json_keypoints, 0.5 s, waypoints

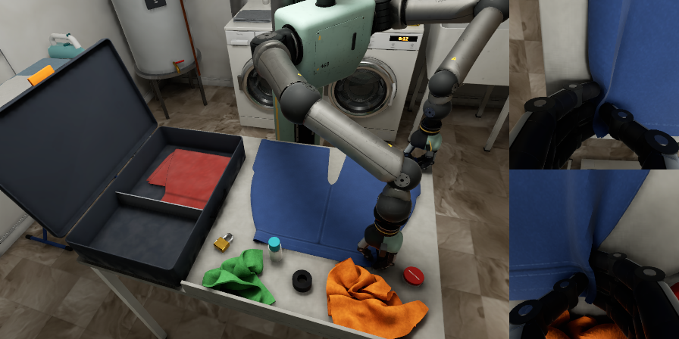R 672 -269 20, 0 -1 -100, 73 69 -1, 3, tips 0 -15 145, 23 6 148, 0 6 148, -23 1 147. L 469 114 20, 0 0 -100, -74 -68 0, 3, tips 0 14 145, 23 -4 147, 0 -7 148, -23 -2 147. Base. Camera 954 -711 853, -66 27 -70, 47 87 -10
{"right": {"points": [672.4, -267.6, 140.1, 663.8, -277.1, 20.2, 680.9, -261.1, 20.0], "thumb": [0.0, -14.8, 145.2], "index": [23.0, 5.6, 147.9], "middle": [0.0, 6.3, 148.0], "ring": [-23.0, 1.3, 146.8]}, "left": {"points": [469.5, 113.7, 139.6, 460.7, 106.2, 19.6, 477.4, 121.6, 19.5], "thumb": [0.0, 13.9, 145.4], "index": [23.0, -3.5, 147.2], "middle": [0.0, -6.6, 148.4], "ring": [-23.0, -1.6, 146.8]}, "base": [0.0, 0.0, 0.000]}

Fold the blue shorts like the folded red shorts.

{"right": {"points": [671.9, -268.7, 136.4, 664.4, -277.1, 16.5, 679.0, -263.4, 16.3], "thumb": [0.0, 13.3, 130.9], "index": [23.0, -8.3, 140.5], "middle": [0.0, -11.5, 139.5], "ring": [-23.0, -10.8, 139.8]}, "left": {"points": [468.7, 113.3, 135.0, 460.7, 107.0, 15.0, 475.5, 120.5, 15.0], "thumb": [0.0, -14.6, 130.2], "index": [23.0, 10.0, 139.8], "middle": [0.0, 12.4, 139.2], "ring": [-23.0, 10.8, 139.2]}, "base": [0.0, 0.1, 0.000]}
